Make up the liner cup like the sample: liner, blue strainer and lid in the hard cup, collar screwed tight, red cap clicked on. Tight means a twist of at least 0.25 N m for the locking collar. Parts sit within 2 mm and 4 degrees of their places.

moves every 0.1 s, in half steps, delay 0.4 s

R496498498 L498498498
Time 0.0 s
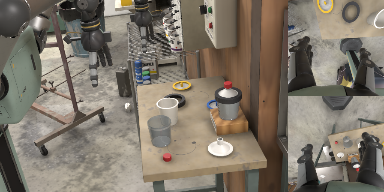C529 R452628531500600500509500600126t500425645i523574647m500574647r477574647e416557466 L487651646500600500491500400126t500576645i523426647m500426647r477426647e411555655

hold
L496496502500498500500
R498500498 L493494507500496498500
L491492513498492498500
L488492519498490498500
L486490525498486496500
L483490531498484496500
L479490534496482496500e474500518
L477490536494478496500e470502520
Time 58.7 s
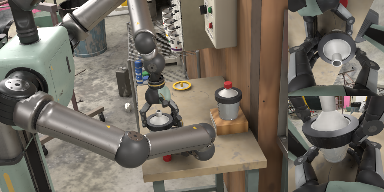C529 R497709550446524580583501556078t500446645i523543646m500541646r477538646e475653457 L495693552500600500402500479098t500561645i523451647m500445646r477450647e481575611

Rt500492499i500512500m500514500r500516500 Lt500506500i500488500m500491500r500489500
Rt500490500i500513500m500514500r500517501 Lt500508500i500489500m500492500r500490500
Rt500493500i500509500m500510500r500513500 Lt500504500m500496500
Rt500497500 Lt500499500
Rt500501500i500502500r500503500
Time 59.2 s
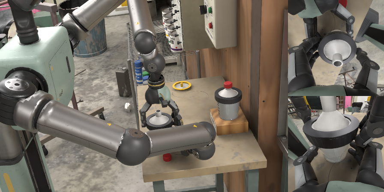C529 R497709550444524579582501557087t500442645i523549646m500548647r477544646e476652459 L495693552499600500402499481105t500564645i523445647m500441646r477444647e481575611

Rt500502500i500501500 Lt500498500i500498499
Rt500502500 Li500497499
hold
R498498498t500501500 L498496500
R507494487 L498480500
R516490471 L498464504e483476507
R528484456 L498452518500492500500i500500501
R535482447 L501450534500484500500
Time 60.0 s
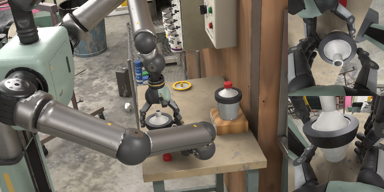C529 R497709550444524579582501557104t500438645i523560646m500560647r477560647e476652459 L495693552499600500402499481113t500566645i523436647m500435647r477436647e481575611

R534482451 L505452559500472500500i500501500
R527486462 L509456581500462500500i500501500
R514490481 L508462591500454500500e464504587
L508466593500450500500e468522592
R496498500 L508470593502450500500e472538592
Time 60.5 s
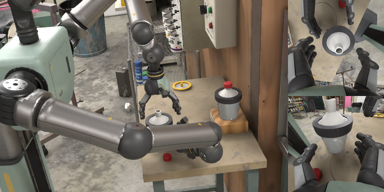C529 R503707541444524580582501557104t500438645i523560646m500560647r477560647e478646459 L496684555500600500403500475113t500566645i523434647m500435647r477436647e476569616

L508474591502452500500e469534580
L509476587502458500500
L508478577502466500500
L505482559502478500500
L502488542502486500500
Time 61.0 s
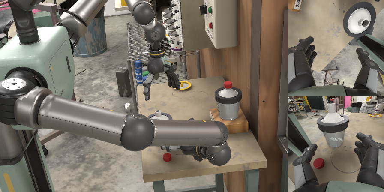C529 R507705536444524579582501557104t500438645i523560646m500560647r477560647e480642460 L499674579500600499422500438113t500566645i523435647m500435647r477436647e466572641

L502494522
hold
hold
hold
hold
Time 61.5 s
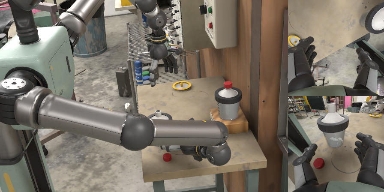C529 R507705536444524579582501557104t500438645i523560646m500560647r477560647e480642460 L501669597500600499441499419113t500566645i523435647m500435647r477436647e457577655

hold
L496498498
L496498496
hold
hold
hold
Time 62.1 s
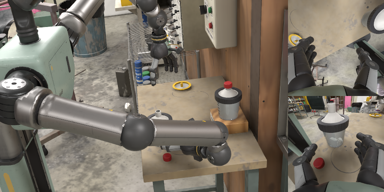C529 R507705536444524579582501557104t500438645i523560646m500560647r477560647e480642460 L502669599500600500442500418113t500566645i523435647m500435647r477436647e457577655

R495492492487498489500t500504500i500496500m500497500r500496500
R494486481470498477500t500507500i500492500m500493500r500493500
R490482475457496466500t500510500i500489500m500490500r500490500
R484480475447496459500t500510500i500489500m500489500r500489500e489444437 L496496498
R482480478442496455500t500508500i500489500m500489500r500489500e492430453
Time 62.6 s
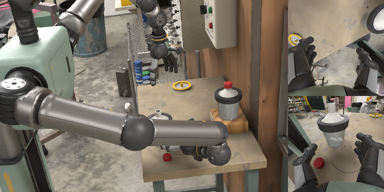C529 R507705536444526579582501557104t500438645i523560646m500560647r477560647e480642460 L502669599500600500442500418113t500566645i523435647m500435647r477436647e457577655

R479482482440496453500t500506500i500489500m500489500r500489500
R477486484440494453500t500506500i500488500m500489500r500489500
R477490484442494453500t500507500i500488500m500489500r500488500e512418525
R475492484444496455500t500509500i500495500m500490500r500489500e514402549
R473496482449496458500t500509500i500495500m500495500r500495500e511396563
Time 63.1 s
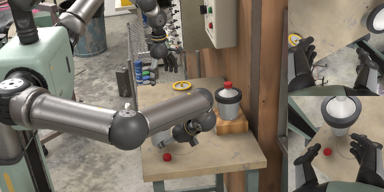C529 R504702529459574553580500560078t500450645i523545646m500545647r477545647e477629445 L502668598500600500442500418113t500566645i523435647m500435647r477436647e457577655

R479508484465496469500t500510500i500496500m500496500r500496500e507424561
R487516489478498480500t500506500i500500501m500499500r500499500e506464547
R493514493489500491500t500506499i500497499m500495499r500495499e506492527
Rt500501500i500499500m500499500r500499500
Rt500503500i500498500
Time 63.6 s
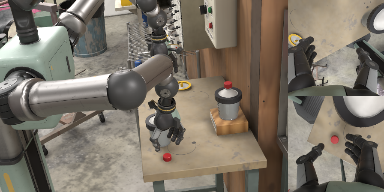C529 R500700525491599510577500564056t500458645i523534646m500532647r477532647e479606453 L502669599500600500442500418113t500566645i523435647m500435647r477436647e457577655

Rt500506499i500498500m500498500r500498500
R496500500t500501500i500499500m500501500r500501500
R498514502t500501500m500499500r500501500
R498528502m500501500
R498534500t500501500
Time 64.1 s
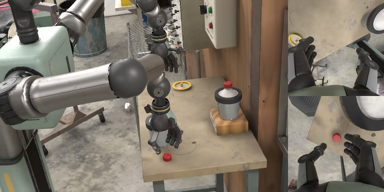C529 R499703523500600500577500564046t500466645i523530646m500530647r477529646e480601459 L502669599500600500442500418113t500566645i523435647m500435647r477436647e457576655

R500532500
R498526500
R498518498
R498512498
R498506498
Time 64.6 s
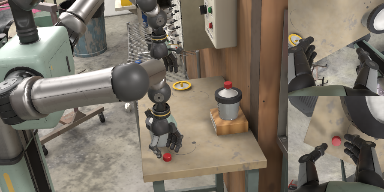C529 R498708524500600500577500564044t500468645i523530646m500529647r477530646e481605460 L502669599500600500442500418113t500566645i523435647m500435647r477436647e457577655

hold
hold
hold
hold
hold
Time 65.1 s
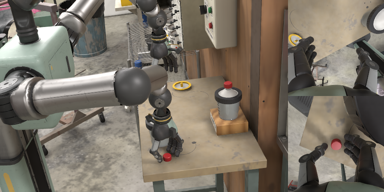C529 R498713524500600500577500564044t500468645i523530646m500530647r477530646e482608461 L502669599500600500442500418113t500566645i523435647m500435647r477436647e457576655

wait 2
Rt500503500i500497500m500497500r500497500
Rt500506500i500493500m500493500r500493500
Rt500509500i500490500m500490500r500490500
Rt500506500i500496500m500495500r500495500
Rt500504500i500495500m500495500r500495500
Rt500504500
Rt500502500i500499500m500499500r500499500
R498500498t500503499m500498499
R498490496
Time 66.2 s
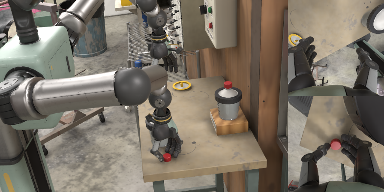C529 R499713524500600500577500564029t500475645i523522646m500522647r477522646e482608460 L502669599500600500442500418113t500566645i523435647m500435647r477436647e457576655

R498472496t500505499i500498500m500495499r500498500
R498450498500498500500t500504499e492464495
R496432500500496500500
R496414500500494500500i500498499r500498499
R498402500500492500500t500504499m500494498e478428496
R498398500500490500500e472414502
R498396502500488500500t500505499i500499500r500499500e470422501
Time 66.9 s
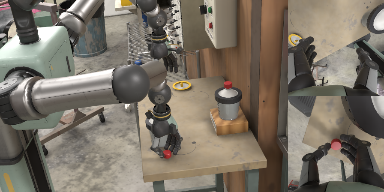C529 R499707523500600500576500565026t500478644i523519646m500522647r477519646e481604460 L502669599500600500442500418113t500566645i523435647m500435647r477436647e457577655

R496396504500488500500e466424503
R496398506500488500500e459422509
R497412512500490500500m500493499e467438515
R496434522500492500500
R496460542500492500500
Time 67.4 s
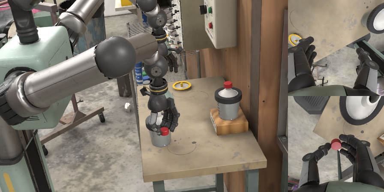C529 R499682524501600500571499571026t500478644i523517646m500521647r477517646e474585458 L502669599500600500442500418113t500566645i523435647m500435647r477436647e457577655

R496484566500492500500
R495500580500492500500
R493504584502492500500e510504575
R492516568502492500500
R493536538502494498500
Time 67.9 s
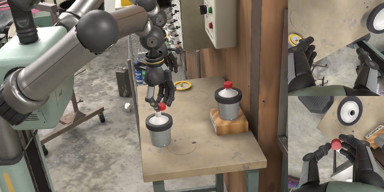C529 R498661530501600501564498577026t500478644i523516646m500522647r477516646e468571464 L502668599500600500442500418113t500566645i523435647m500435647r477436647e457577655

R497548516502496498500t500505499i500499500m500492498r500499500
R498546502
R498532500500498500500
hold
R498500500t500504499m500493498
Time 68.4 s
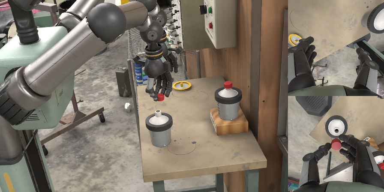C529 R498665549501600501559498581025t500478644i523516646m500522648r477516646e471573480 L502669599500600500442500418113t500566645i523435647m500435647r477436647e457577655

Rt500503499i500501500r500501500
Rm500494498
Rt500502499
hold
R498500498t500504499m500493498
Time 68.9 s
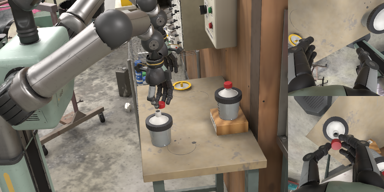C529 R498672550501600501557498582025t500479645i523516646m500522648r477516646e473577481 L502669599500600500442500418113t500566645i523435647m500435647r477436647e457577655

Rt500506499i500499500m500493498r500499500
hold
Rm500492498
Rm500493498
Rt500504499i500501500m500494498r500501500
R490504503t500502499
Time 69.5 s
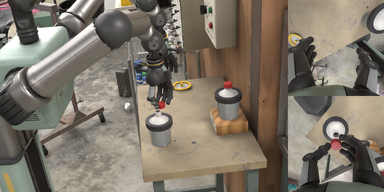C529 R498673549501600501557498582026t500478645i523516646m500521647r477516646e473577481 L502669599500600500442500418113t500566645i523435647m500435647r477436647e457577655

R483510507m500495499
R481514508i500501501
R485516507t500504499m500493498
R490518503t500505499i500499500r500499500
R496518500
R498514498
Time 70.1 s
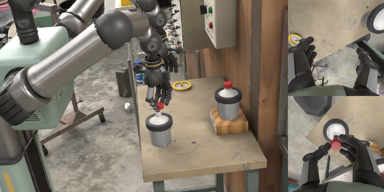C529 R496674551501600501557498582026t500478645i523516646m500521647r477516646e474578482 L502669599500600500442500418113t500566645i523435647m500435647r477436647e457577655

R498512498m500494498
R498510498t500504499r500501500e502502502
R496508498t500503499i500501500
Rt500502499
R498502498
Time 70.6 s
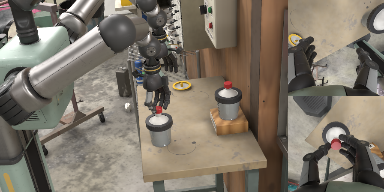C529 R495679552501600501557498582025t500478645i523516646m500521647r477516646e475581483 L502669599500600500442500418113t500566645i523435647m500435647r477436647e457577655

Rt500503499
Rt500506499i500499500m500493499r500499500
hold
Rt500506498m500493498
Rt500504499m500494498
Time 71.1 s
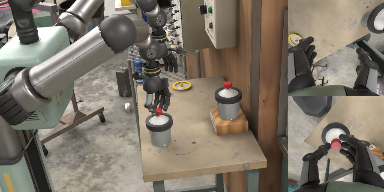C529 R495681552501600501557498582026t500477645i523517646m500521647r477517646e476581484 L502669599500600500442500418113t500566645i523435647m500435647r477436647e457577655

Rt500501499m500498499
Rt500499500i500501500m500499500r500501500
Rt500499500m500501500
Rt500499500i500502500r500502500
Rt500498500i500502500m500501500r500502500
Rt500496500i500504500m500503500r500504500
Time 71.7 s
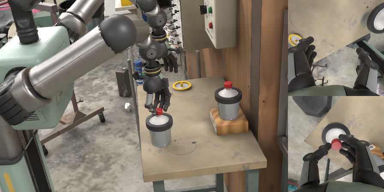C529 R495681552501600501557498582026t500478645i523516646m500522647r477516646e476581484 L502669599500600500442500418113t500566645i523435647m500435647r477436647e457577655

Rt500493500i500509500m500506499r500509500
Rt500493500i500510500r500510500
Rr500508501
Rt500498500m500501500
hold
hold
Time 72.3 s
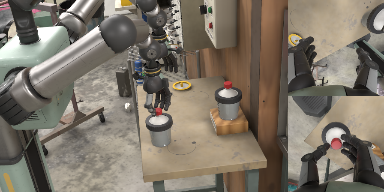C529 R495681552501600501557498582037t500473645i523523646m500527647r477523646e476581484 L502669599500600500442500418113t500566645i523435647m500435647r477436647e457577655

R496492500
R498486500
R500478500
R502476502498500502500
R505480510
R512488521
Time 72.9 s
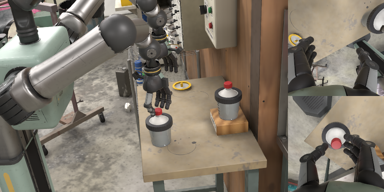C529 R495680552501600501557498582042t500470645i523528646m500529647r477528647e476581484 L502669599500600500442500418113t500566645i523435647m500435647r477436647e457577655

R516494525
R516500523
R509508515
R502512504500500500500
R498512498
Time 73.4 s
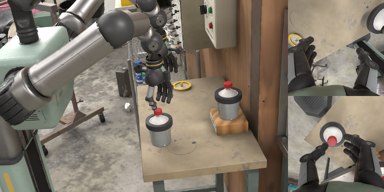C529 R497675555500600500557500582042t500470645i523528646m500529647r477528647e474579487 L502669599500600500442500418113t500566645i523435647m500435647r477436647e457577655

R496512498
R496514498
R498516498
R498516498
Rt500498501
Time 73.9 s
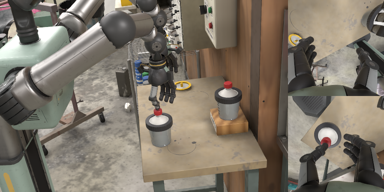C529 R499678558500600500557500582041t500470645i523528646m500529647r477528647e475581491 L502669599500600500442500418113t500566645i523435647m500435647r477436647e457577655

hold
hold
R498502498
R496490498t500498502e496490496
R494484496
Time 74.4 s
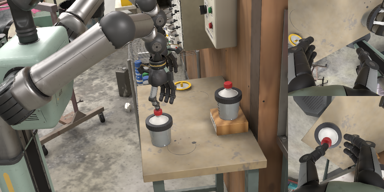C529 R499678558500600499557501582041t500470644i523528646m500529647r477528647e475582492 L502669599500600500442500418113t500566645i523435647m500435647r477436647e457577655

R491482491
R487486483t500501500
R484492477t500501499
R480504472
R482512472
R487518483
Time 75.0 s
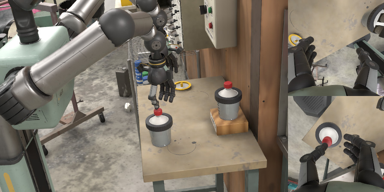C529 R499676557500600500557500582043t500468646i523528646m500529647r477528647e474579491 L502669599500600500442500418113t500566645i523435647m500435647r477436647e457576655

R493522493
R496522498
R498518498
R498508498
hold
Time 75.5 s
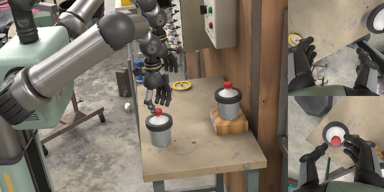C529 R495678552500600500557500582042t500469645i523528646m500529647r477528647e475580484 L502669599500600500442500418113t500566645i523435647m500435647r477436647e457576655

hold
hold
Rt500502500i500499500m500498500r500498500
Rt500505500i500496500m500495500r500495500
Rm500495500r500495500
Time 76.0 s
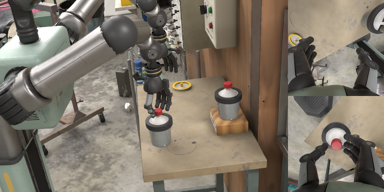C529 R495682552500600500557500582042t500469645i523528646m500529647r477528647e476582485 L502669599500600500442500418113t500566645i523435647m500435647r477436647e457576655

Rt500505500i500496501m500495500r500495500
Rt500505500i500496501m500495500r500495500
Rt500504500i500496500
Rt500501500i500500499m500499500r500499500
Rt500502499i500500499m500499499r500500499
hold
R498494498t500504499i500498500m500496499r500498499
